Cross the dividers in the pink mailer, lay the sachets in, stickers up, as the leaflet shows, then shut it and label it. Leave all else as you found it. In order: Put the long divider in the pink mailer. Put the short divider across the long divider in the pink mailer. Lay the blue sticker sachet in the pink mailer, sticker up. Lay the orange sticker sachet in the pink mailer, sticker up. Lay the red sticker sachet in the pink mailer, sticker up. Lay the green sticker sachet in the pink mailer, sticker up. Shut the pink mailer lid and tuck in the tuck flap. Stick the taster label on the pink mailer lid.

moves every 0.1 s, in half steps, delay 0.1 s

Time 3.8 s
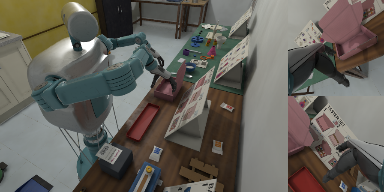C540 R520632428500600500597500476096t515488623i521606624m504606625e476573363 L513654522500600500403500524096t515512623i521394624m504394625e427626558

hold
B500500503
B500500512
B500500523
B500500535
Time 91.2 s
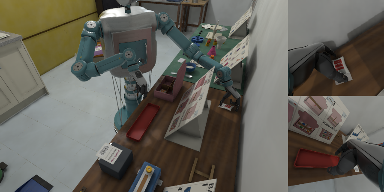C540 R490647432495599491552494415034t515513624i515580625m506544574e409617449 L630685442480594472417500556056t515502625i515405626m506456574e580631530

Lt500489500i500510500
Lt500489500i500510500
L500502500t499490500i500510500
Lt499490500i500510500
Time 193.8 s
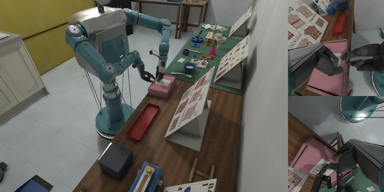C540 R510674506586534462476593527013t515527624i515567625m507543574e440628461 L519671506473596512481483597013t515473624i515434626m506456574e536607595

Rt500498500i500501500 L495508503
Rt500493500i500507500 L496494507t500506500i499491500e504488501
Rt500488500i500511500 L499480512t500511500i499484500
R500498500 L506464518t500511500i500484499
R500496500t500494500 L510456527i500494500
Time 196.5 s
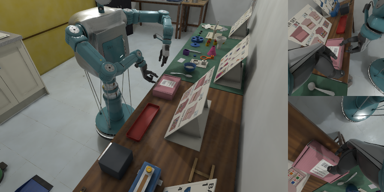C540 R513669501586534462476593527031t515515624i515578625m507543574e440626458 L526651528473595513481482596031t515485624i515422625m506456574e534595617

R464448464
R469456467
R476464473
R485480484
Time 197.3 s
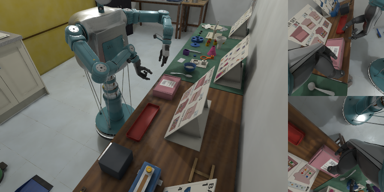C540 R503656492586534462476593527031t515515624i515578625m507543574e434619447 L526651528472595513481482596031t515485624i515422625m506456574e534595617

hold
hold
hold
hold
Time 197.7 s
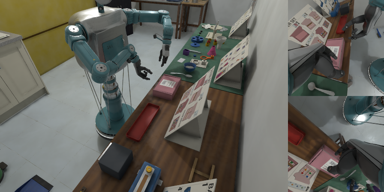C540 R503656492586534462476593527031t515515624i515578625m507543574e434619447 L526651528473595513481482596031t515485624i515422625m506456574e534595617

hold
hold
hold
hold
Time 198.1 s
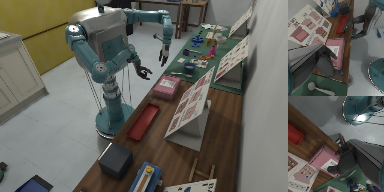C540 R503656492586534462476593527031t515515624i515578625m507543574e434619447 L526651528473595513481482596031t515485624i515422625m506456574e534595617

done
